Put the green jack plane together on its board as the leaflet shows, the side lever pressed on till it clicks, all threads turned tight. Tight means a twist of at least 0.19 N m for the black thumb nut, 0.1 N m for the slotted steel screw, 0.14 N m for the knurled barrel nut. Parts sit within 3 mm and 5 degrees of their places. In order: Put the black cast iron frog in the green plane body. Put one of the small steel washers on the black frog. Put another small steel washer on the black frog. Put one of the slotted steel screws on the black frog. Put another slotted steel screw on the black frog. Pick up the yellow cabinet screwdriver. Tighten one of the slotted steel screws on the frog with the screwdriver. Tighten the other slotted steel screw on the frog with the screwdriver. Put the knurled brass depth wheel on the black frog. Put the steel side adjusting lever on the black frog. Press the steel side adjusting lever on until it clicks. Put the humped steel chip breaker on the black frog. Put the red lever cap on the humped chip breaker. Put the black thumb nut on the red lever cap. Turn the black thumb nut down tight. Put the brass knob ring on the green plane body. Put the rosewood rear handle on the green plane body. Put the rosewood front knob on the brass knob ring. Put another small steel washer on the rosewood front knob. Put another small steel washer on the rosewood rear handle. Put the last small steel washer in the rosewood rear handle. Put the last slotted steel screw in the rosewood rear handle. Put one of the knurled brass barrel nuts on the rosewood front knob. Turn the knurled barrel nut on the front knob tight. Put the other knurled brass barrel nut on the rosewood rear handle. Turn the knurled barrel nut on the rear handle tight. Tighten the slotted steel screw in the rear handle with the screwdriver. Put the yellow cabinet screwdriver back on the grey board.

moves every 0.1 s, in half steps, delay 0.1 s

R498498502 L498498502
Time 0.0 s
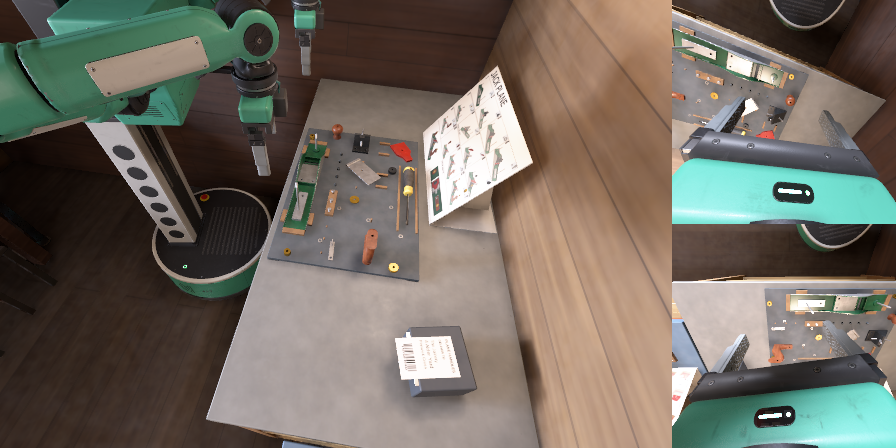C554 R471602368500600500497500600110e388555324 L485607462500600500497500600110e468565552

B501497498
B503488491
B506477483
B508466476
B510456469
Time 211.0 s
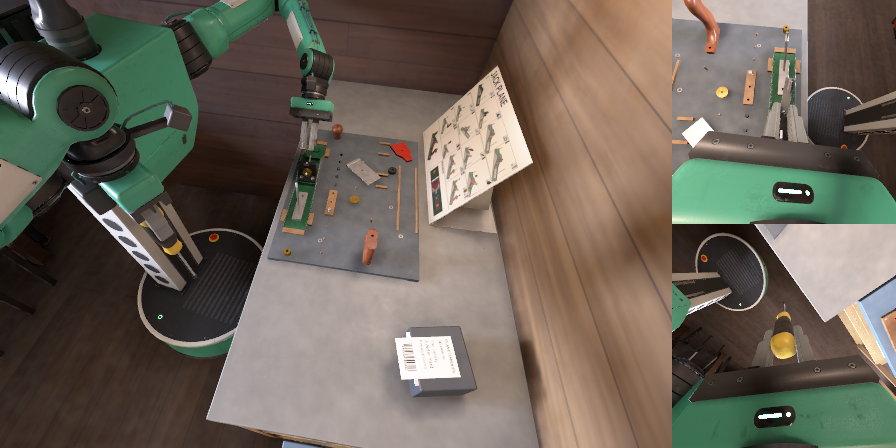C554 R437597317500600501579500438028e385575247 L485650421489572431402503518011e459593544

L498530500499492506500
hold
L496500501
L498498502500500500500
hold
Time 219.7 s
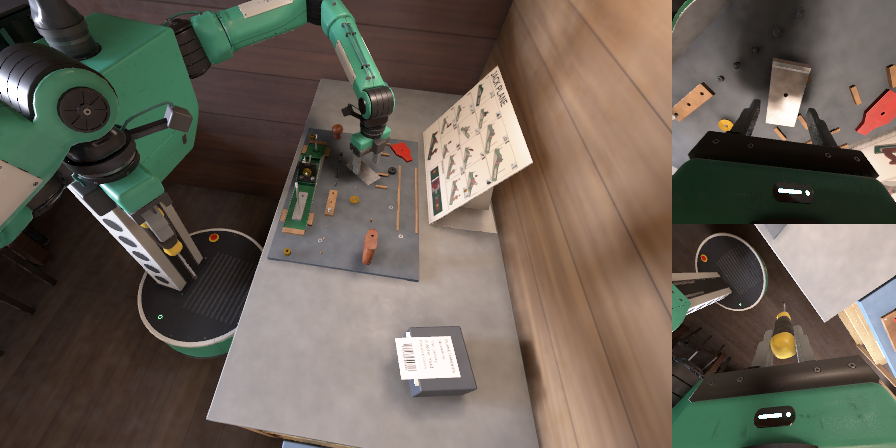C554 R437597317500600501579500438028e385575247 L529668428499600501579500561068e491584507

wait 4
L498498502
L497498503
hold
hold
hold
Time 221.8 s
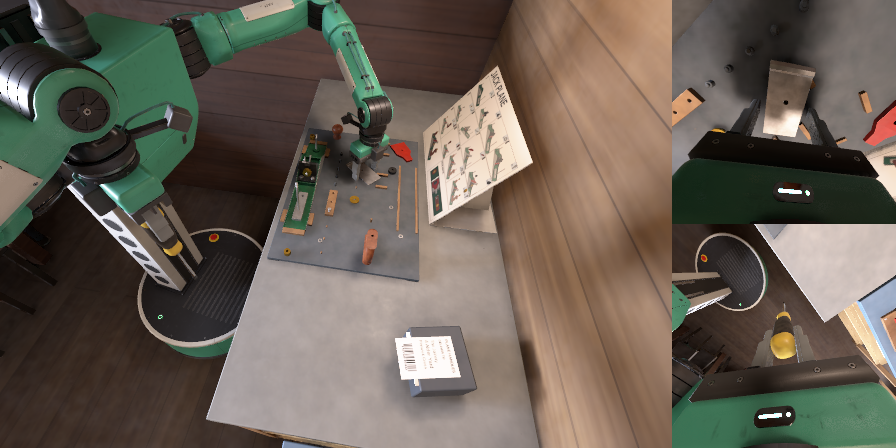C554 R437597317500600501579500438028e385575247 L529675428499600501579500562068e492587506

L498498502500500500460
L498498502500500500490
L498498502500500500490
L498498500500500500490
L498492500
L498482500
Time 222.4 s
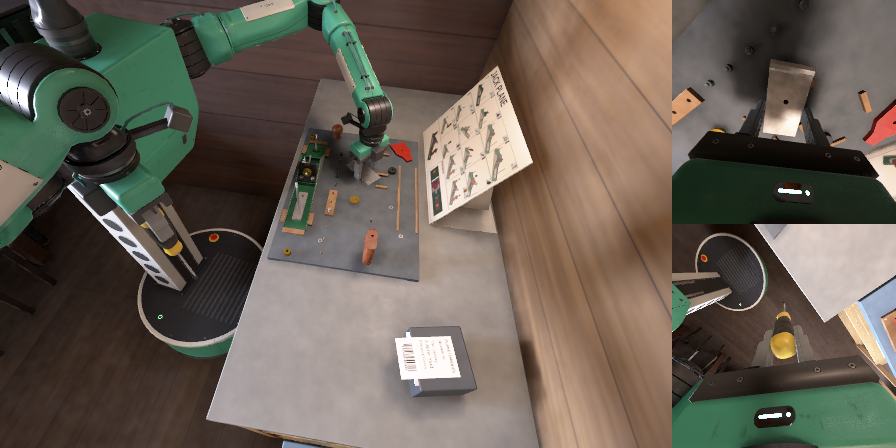C554 R437597317500600501579500438028e385575247 L529674428499600501579500562053e492587506

L498462502498502500500
L498442502496506501500
L483436502486514499500
L458444503473526494500e459496565
L431462507461538491500e439512593
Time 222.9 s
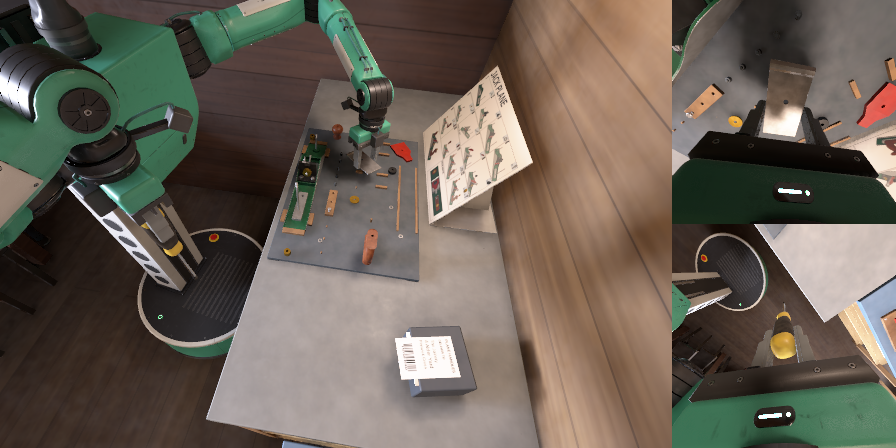C554 R437598317500600501579500438028e385575247 L527662428500600493584504555053e489585511

L408480508451546489500e421540610
L391490511446552486500e403554614
L385490510444554484500e396552600
L394490507448550486500
L410490507455542488500
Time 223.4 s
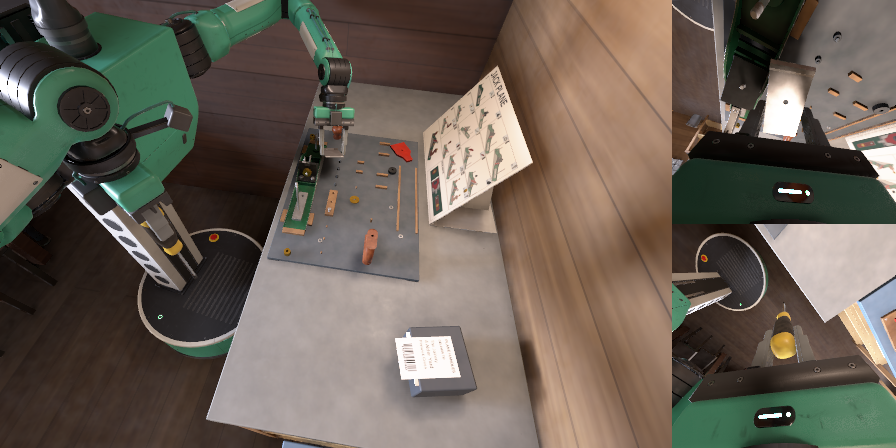C554 R437597317500600501579500438028e385575247 L500657430499585448599507509053e465594539

L431492505467532491500
L454494504479520495500
L475496503488510497500
L487498501494504499500
hold
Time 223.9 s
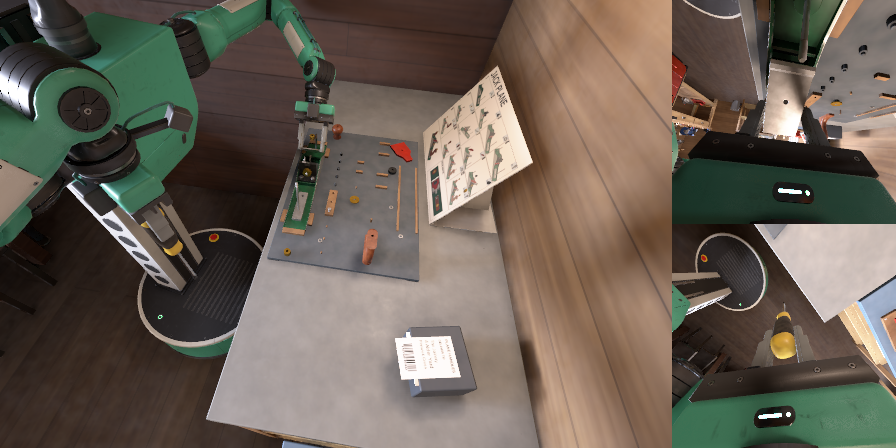C554 R437597317500600501579500438028e385575247 L487656431491571430599500487053e449600550

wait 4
L498498500
L498500500
L498500500500502500500
hold
hold
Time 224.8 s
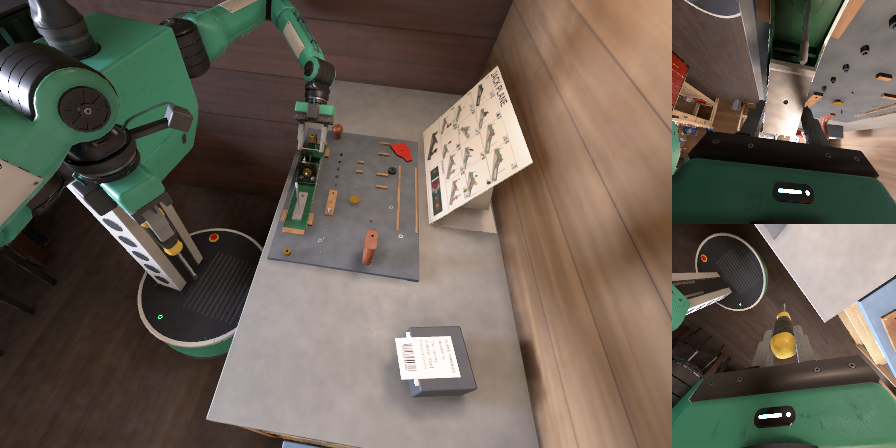C554 R437597317500600501579500438028e385575247 L487657431490571430599500486053e449600550

hold
L497498497
L495502493
L496504491
L496504491
L496504491
